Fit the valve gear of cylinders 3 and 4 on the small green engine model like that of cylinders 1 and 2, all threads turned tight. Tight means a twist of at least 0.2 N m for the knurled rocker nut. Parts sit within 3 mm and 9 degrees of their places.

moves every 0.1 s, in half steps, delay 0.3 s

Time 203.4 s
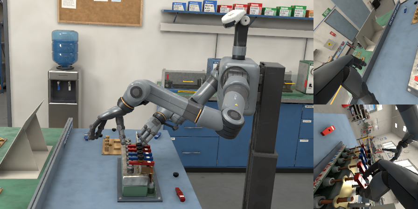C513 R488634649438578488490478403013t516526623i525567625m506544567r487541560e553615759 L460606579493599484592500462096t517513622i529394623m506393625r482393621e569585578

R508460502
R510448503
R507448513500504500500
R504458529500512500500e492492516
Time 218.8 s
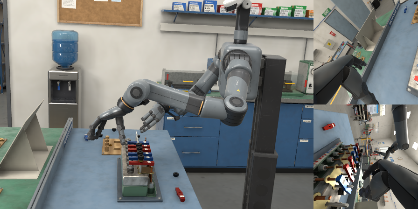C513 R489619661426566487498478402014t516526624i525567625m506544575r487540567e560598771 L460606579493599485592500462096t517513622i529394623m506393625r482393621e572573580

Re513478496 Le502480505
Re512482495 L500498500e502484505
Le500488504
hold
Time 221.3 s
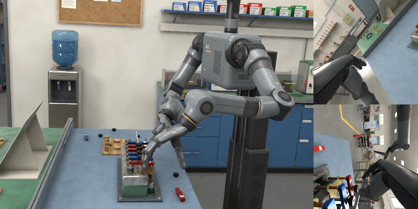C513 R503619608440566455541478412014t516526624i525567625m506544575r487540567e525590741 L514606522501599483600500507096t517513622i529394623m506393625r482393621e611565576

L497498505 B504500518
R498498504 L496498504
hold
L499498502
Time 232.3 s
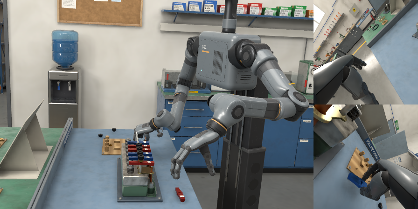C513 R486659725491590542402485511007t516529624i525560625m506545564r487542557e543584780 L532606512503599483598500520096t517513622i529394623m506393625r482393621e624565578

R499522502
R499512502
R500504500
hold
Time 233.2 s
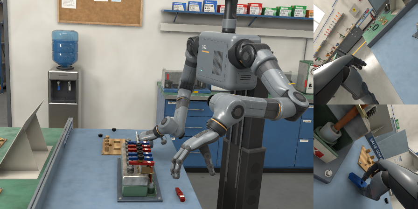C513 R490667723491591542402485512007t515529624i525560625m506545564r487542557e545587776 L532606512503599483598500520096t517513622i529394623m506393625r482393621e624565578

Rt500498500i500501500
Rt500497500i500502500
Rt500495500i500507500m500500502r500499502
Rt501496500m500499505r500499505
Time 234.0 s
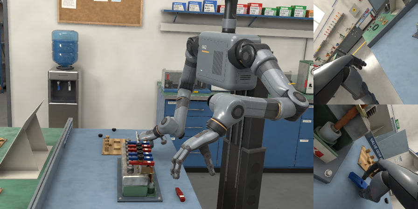C513 R490667723491591542402485512016t516523624i525567625m506544566r487541559e545587776 L532606512503599483598500520096t517513622i529394623m506393625r482393621e624565578

R500482500m500500503r500500502
R497470501
R496464503496500500500m500500501
R498474504484500496500e498476530
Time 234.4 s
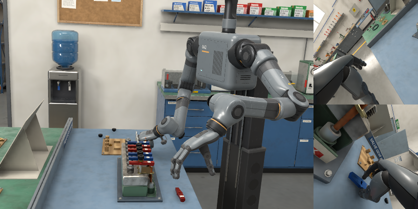C513 R490667723491591542402485512016t516524623i525569625m506544573r487540565e545587776 L532606512503599483598500520096t517513622i529394623m506393625r482393621e624565578

R499486506474500494500
R498492508468500493500
R501492507466502492500
R500492504466502492500
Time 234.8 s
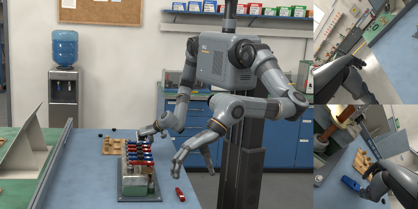C513 R489661723492593537402487512016t516524623i525569625m506544575r487540566e546583781 L532606512503599483598500520096t517513622i529394623m506393625r482393621e624565578

R500494504468500493500
R501502503478500496500
R499512502486500497500
R499516502
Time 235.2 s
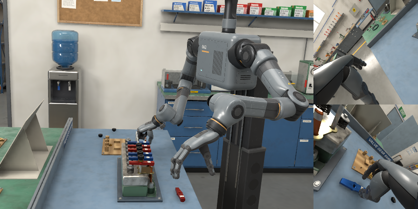C513 R489659724498599513401496516016t516524623i525569625m506544575r487540566e548575789 L532606512503599483598500520096t517513622i529394623m506393625r482393621e624565578

R499514502
hold
R500502500
hold
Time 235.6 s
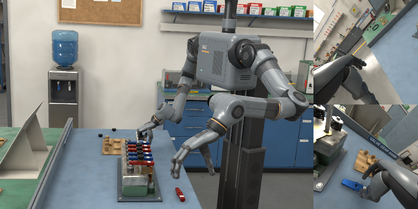C513 R489661724500600501401500516016t516524623i525569625m506544575r487540566e549572792 L532606512503599483598500520096t517513622i529394623m506393625r482393621e624565578

hold
R500508500500502500500
R501514498500504500500e497508492
R501522498500504500500e497510492
R503526499
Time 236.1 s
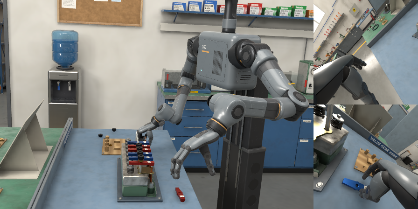C513 R489662724500600501401500516016t516524623i525569625m506544575r487540566e549573792 L532606512503599483598500520096t517513622i529394623m506393625r482393621e624565578

R503522499498502499500
R500512500
hold
R500502500
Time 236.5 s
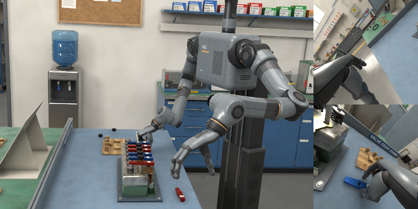C513 R490666723500600501402500518016t516524623i525569625m506544575r487540566e549575790 L532606512503599483598500520096t517513622i529394623m506393625r482393621e624565578

hold
hold
Rt501503500i500497500
Rt500505500i499494500
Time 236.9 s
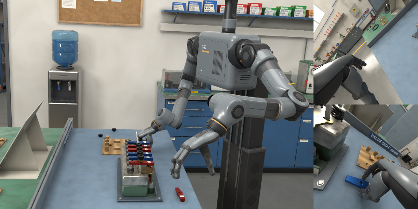C513 R490668723501600500402501519016t516524623i525569625m506544575r487540566e549576789 L532606512503599483598500520096t517513622i529394623m506393625r482393621e624565578

hold
Rt500504500i499494500
Rt500504500i499494500
Rt501501500i500497499
Rt501505499i500494498m500500498r500500499
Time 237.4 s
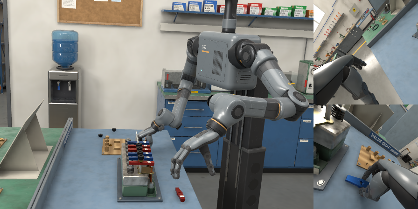C513 R490668723501600500402501519010t516528624i525564625m506544575r487540566e549576789 L532606512503599483598500520096t517513622i529394623m506393625r482393621e624565578

Rt501506498m500500497r500500497
R500498500t501508498i500493498
R500492500m500500497r500500497
R500484500i499492498m500500497r500500497
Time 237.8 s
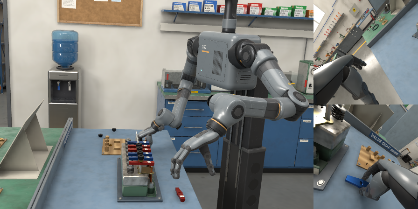C513 R490668723501600500402501519008t516528624i525562625m506544575r487540566e549576789 L532606512503599483598500520096t517513622i529394623m506393625r482393621e624565578

R503474499m500500497
R510470494m500500497r500500497
R525478481t501508498m500500497r500501498
R541490467t501509498i499491497m500500497r500501498e514512489
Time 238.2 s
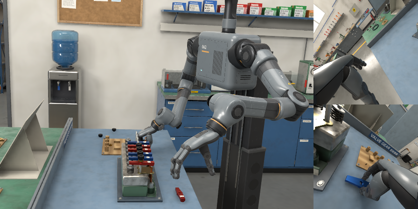C513 R490666723501600500402501519007t516529623i525561625m506544571r487540562e549575790 L532606512503599483598500520096t517513622i529394623m506393625r482393621e624565578

R556498454t502510498i499490497m500500497r500501498e519520480
R563498451t502511497i499489496m500500497r500501498e523524476
R555498456m500501498e522524478
R546500462r500501499e519520480
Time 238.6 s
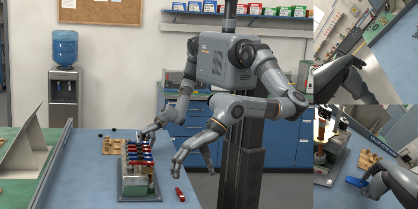C513 R495662719501600500402501519007t516529623i525561625m506544567r487541559e552575790 L532606512503599483598500520096t517513622i529394623m506393625r482393621e624565578

R530500475t503510498r500501499
R518500487500492500500
R510500494500458500500
R501500498500422500500
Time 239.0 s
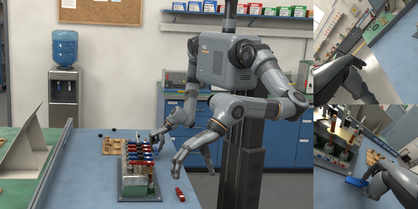C513 R507662709500600500402500519007t515530623i525561625m506545564r487542557e556580785 L532606512503599483598500520096t517513622i529394623m506393625r482393621e624565578

R497500501498404499500e413426557
R498500504498400499500
R498500504500400500500
R500500500500400500500e412434514
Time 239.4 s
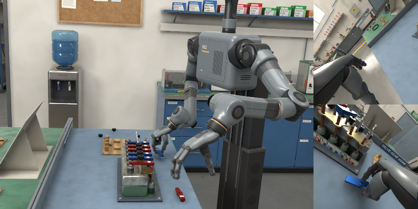C513 R509662707500600500401500489007t516529624i525560625m506545564r486543557e551575790 L532606512503599483598500520096t517513622i529394623m506393625r482393621e624565578

R500498500499400497500
R499498502499400497500
R497498501498400499500
R497500501498400499500
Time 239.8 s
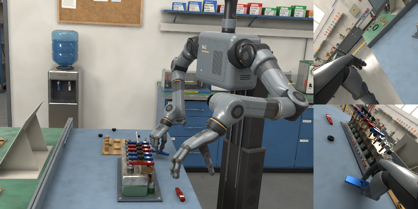C513 R509662707499600500435499424007t516529624i525560625m506545564r486543557e532560797 L532606512503599483598500520096t517513622i529394623m506393625r482393621e624565578

R496498503501400498500
R495498502501400498500e411476437
R495498502501400498500
R499500502503400499500
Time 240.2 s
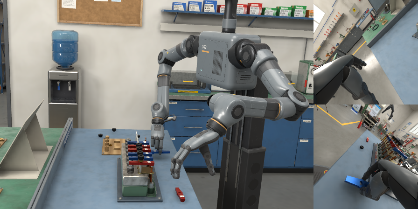C513 R510662707499600499504499400007t516529624i525560625m506545564r486543557e513551792 L532606512503599483598500520096t517513622i529394623m506393625r482393621e624565578

R499498502503400499500
R497500501501406498500
R497504501501442498500
R498512499
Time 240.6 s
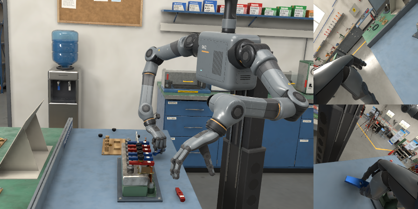C513 R509662707499600499571500429007t516529624i525560625m506545564r486543557e497548778 L532606512503599483598500520096t517513622i529394623m506393625r482393621e624565578

R500520500502496501500
R502524501
R500520500
R498512499t503509498i499492497m500500499
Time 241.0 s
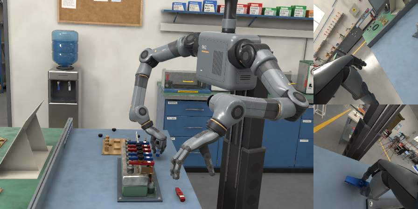C513 R509664707500600499594499467007t516529624i525560625m506545564r486543557e491551769 L532606512503599483598500520096t517513622i529394623m506393625r482393621e624565578

R500506500t503506499i500495499m500499500
Rm500499502r500499502
Rt502506499m500499503
Rm500500503r500499503
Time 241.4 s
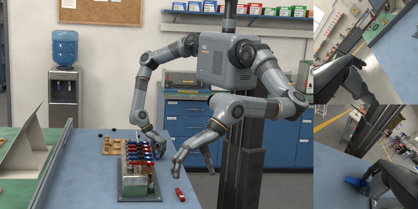C513 R509668707500600499594500467007t516529624i525560625m506545564r486543557e491554767 L532606512503599483598500520096t517513622i529394623m506393625r482393621e624565578

Rt501504499i500496498r500500501
Rt500501500i500499500m500500499r500500499
Rt500499500i500501500m500500498
Rt500499500i500501500
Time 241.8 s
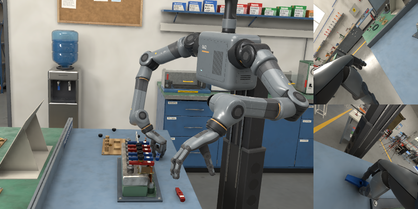C513 R509668707500600499594500467007t517529624i525561626m506544566r487542559e491554767 L532606512503599483598500520096t517513622i529394623m506393625r482393621e624565578

Rt500498500i500502500
Rt500498500i500503500
Rt500495500i500507500m500500502r500500501
Rt500496500m500499505r500499505
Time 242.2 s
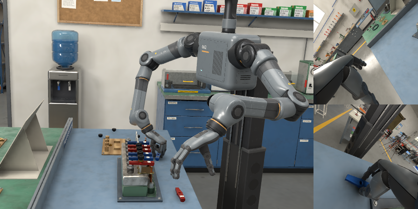C513 R509668707500600499594500467009t517528624i525563626m506544565r487542558e491554767 L532606512503599483598500520096t517513622i529394623m506393625r482393621e624565578

Rt500498500i500503500m500499507
Ri500500499m500500506r500499506
Rm500501505r500500504
Rr500500503
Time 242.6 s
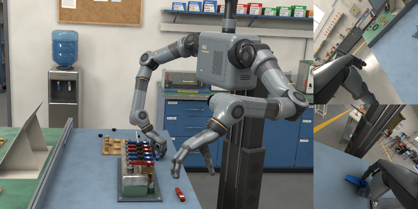C513 R509668707500600499594500467016t517524624i525569626m506544567r487541559e491554767 L532606512503599483598500520096t517513622i529394623m506393625r482393621e624565578

R500498500m500500502r500500502
R500494500
R500486500
R500476500
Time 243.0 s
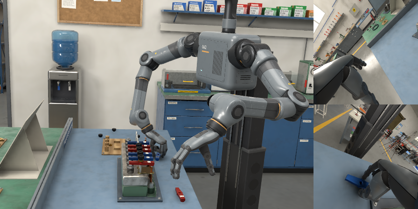C513 R509668707500600499594500467016t517523624i525569625m506544574r487541565e491554767 L532606512503599483598500520096t517513622i529394623m506393625r482393621e624565578

R500470500
R500474500
R499482502500508500500
R500492500498544499500
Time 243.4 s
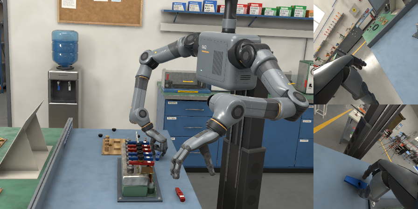C513 R509665707500600499594500467016t517523624i525569625m506544575r487540566e491552768 L532606512503599483598500520096t517513622i529394623m506393625r482393621e624565578

R500498500498582499500
R501500503500600500500
R501500503500604500500
R502500501500604500500
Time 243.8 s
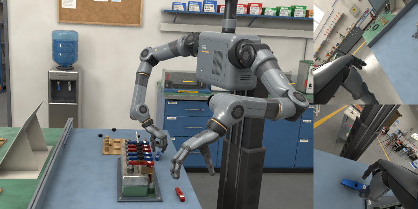C513 R509661707500600499589500454016t517523624i525569625m506544575r487540566e492549772 L532606512503599483598500520096t517513622i529394623m506393625r482393621e624565578

R500500500500606500500
R500500500499606502500
R501502503501606503500
R500500504501606503500e614550537
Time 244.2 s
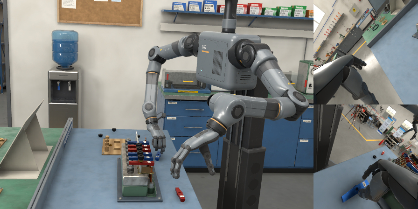C513 R509661707500600500533500406016t517523624i525569625m506544575r487540566e504547786 L532606512503599483598500520096t517513622i529394623m506393625r482393621e624565578

R499500502499606502500
R498500499499606502500e597562502
R500500500501606503500
R500500500501608503500e595578467
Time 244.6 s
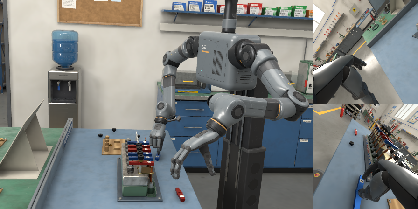C513 R509661707501600500457501410016t517523624i525569625m506544575r487540566e526555797 L532606512503599483598500520096t517513622i529394623m506393625r482393621e624565578

R502500501502606501500
R502500501502606501500
R502500501502598501500e581572422
R502500501502562501500
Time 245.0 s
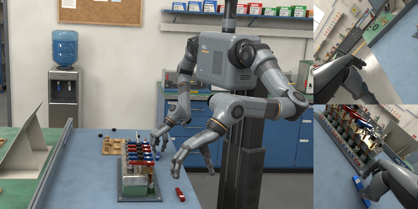C513 R509661708501600499405500468016t517523624i525569625m506544575r487540566e546570794 L532606512503599483598500520096t517513622i529394623m506393625r482393621e624565578

hold
hold
hold
R500498500504500500500
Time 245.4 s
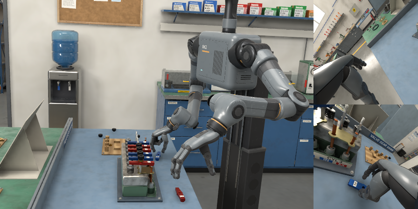C513 R509661708500600499405501532016t517523624i525569625m506544575r487540566e562583781 L532606512503599483598500520096t517513622i529394623m506393625r482393621e624565578

R498496499511500501500
R498494499521498502500
R498494499529498501500
R499494497531500500500
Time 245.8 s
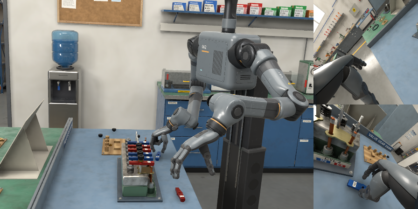C513 R509661708500600501406500533016t517523624i525569625m506544575r487540566e562584780 L532606512503599483598500520096t517513622i529394623m506393625r482393621e624565578

R498494499533500501500
R500494500533498501500
R500496500530498502500
R500506500523500503500
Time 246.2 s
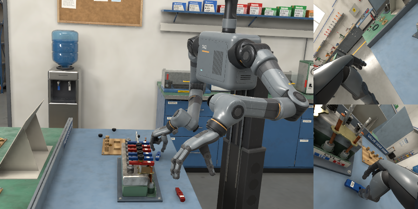C513 R509659708500598520405493532016t517523624i525569625m506544575r487540566e561588773 L532606512503599483598500520096t517513622i529394623m506393625r482393621e624565578

R500516500513500500500
R500516500e489506490
R500512500
R499508502500500500500
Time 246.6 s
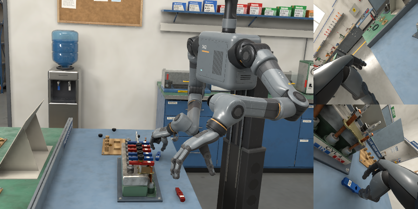C513 R509659709498591541405486529016t517523624i525569625m506544575r487540566e558593765 L532606512503599483598500520096t517513622i529394623m506393625r482393621e624565578

hold
hold
hold
R503506499500504500500
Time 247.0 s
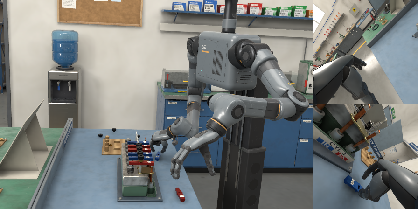C513 R509661709499590543405485528016t517523624i525569625m506544575r487540566e557594764 L532606512503599483598500520096t517513622i529394623m506393625r482393621e624565578

R503514499500508500500
R503522499500508500500
R501526498
R501522498498502499500
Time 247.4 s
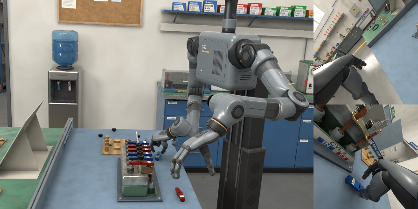C513 R509663709500590543406485530016t517523624i525569625m506544575r487540566e557594763 L532606512503599483598500520096t517513622i529394623m506393625r482393621e624565578

R500514500
hold
hold
hold
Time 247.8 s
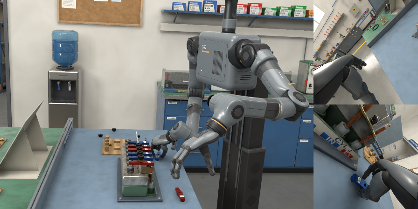C513 R509667709501591542407486533016t517523624i525569625m506544575r487540566e558595760 L532606512503599483598500520096t517513622i529394623m506393625r482393621e624565578

Rt501504499i500498500
Rt501506499i500496500
Rt501506500
Ri499496500
Rt500503500i500496500
Rt500504500i500496500
Rt500501500i500499500
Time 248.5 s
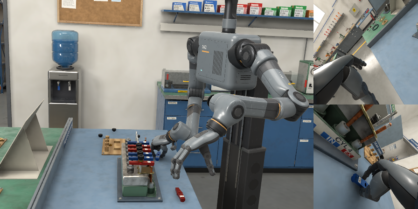C513 R509668709501591542407486533010t517528623i525565625m506544575r487540566e558595760 L532606512503599483598500520096t517513622i529394623m506393625r482393621e624565578

Rt501504499i500496499m500500499r500500499
Rt501508497i499493497m500500497r500500497
Rt501510497i499491497
Ri499491497m500500497r500500497
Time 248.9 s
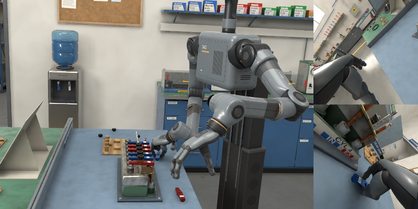C513 R509668709501591542407486533007t516530624i525563625m506544575r487540566e558595760 L532606512503599483598500520096t517513622i529394623m506393625r482393621e624565578

R500490500t502509498m500500497r500500497
R500476500m500500497
R500460500m500500497r500500497
R500442500
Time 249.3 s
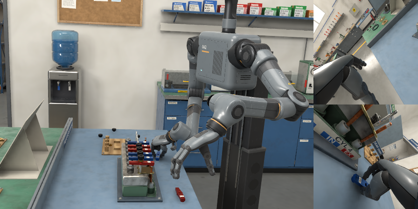C513 R509668709501591542407486533006t516531623i525562624m506544572r487540563e558595760 L532606512503599483598500520096t517513622i529394623m506393625r482393621e624565578

R501422498m500500497r500500497e530492508
R501410498e555494498
R496410494e560498483
R491422487502498501500m500500497r500501499e547500472
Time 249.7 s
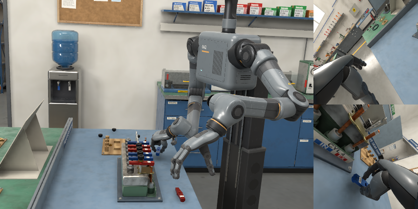C513 R509659709501591542407486533006t516531623i525562624m506544568r487540560e559594763 L532606512503599483598500520096t517513622i529394623m506393625r482393621e624565578

R489440481502488501500e534498481
R487458480502476501500e524494496
R488472483502468501500m500501499r500501499e516492513
R488478483499464502500e500490527
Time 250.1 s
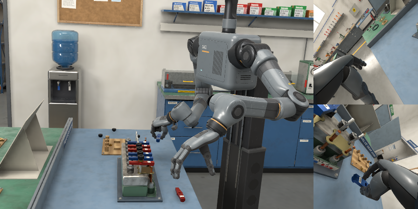C513 R509641707501591542407486533006t516531623i525562624m506544565r487541558e570593760 L532606512503599483598500520096t517513622i529394623m506393625r482393621e624565578

R489482481499462502500
R489482481500462500500
R487484478500462500500
R485484477500464500500
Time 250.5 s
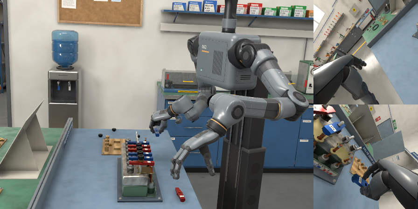C513 R505633703491591542402485511006t516531623i525562624m506545563r487542557e573592762 L532606512503599483598500520096t517513622i529394623m506393625r482393621e624565578

R483486476500464500500
R484486474500462500500
R486486475498462499500
R483486476498462499500
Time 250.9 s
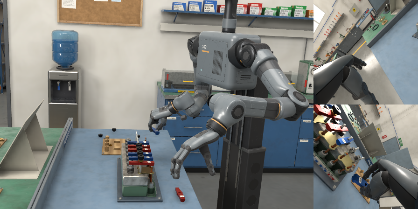C513 R502630698480590538403485483006t516531623i525562624m506545563r487542557e568590769 L532606512503599483598500520096t517513622i529394623m506393625r482393621e624565578

R483486476500464500500e458486530
R483486476500464500500e454486529
R483486476500462500500
R483486476498462499500
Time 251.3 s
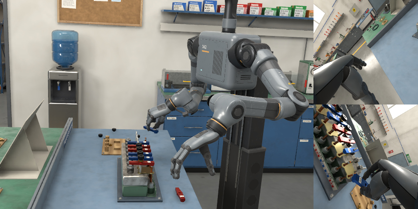C513 R498627693470591530411486456006t516531623i525562624m506545563r487542557e561587775 L532606512503599483598500520096t517513622i529394623m506393625r482393621e624565578

R483486476498464499500
R481486475499464502500
R481484475499462502500
R482486478500462500500
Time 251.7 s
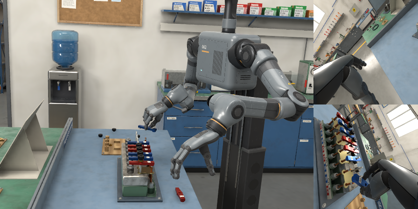C513 R494624687463591521427486433006t516531623i525562624m506545563r487542557e551584780 L532606512503599483598500520096t517513622i529394623m506393625r482393621e624565578

R482486478498464499500
R480486477498464499500
R480484477500462500500
R481486475500462500500t503509498r500501500
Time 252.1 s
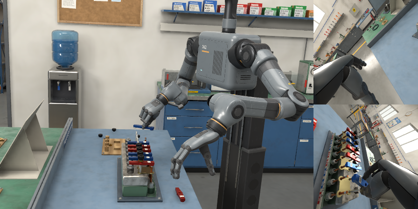C513 R490621681458590510449485415006t516531623i525562624m506545563r487542557e541579785 L532606512503599483598500520096t517513622i529394623m506393625r482393621e624565578

R483494476498466499500
R485504481500470500500
R491520491500482500500
R496534498
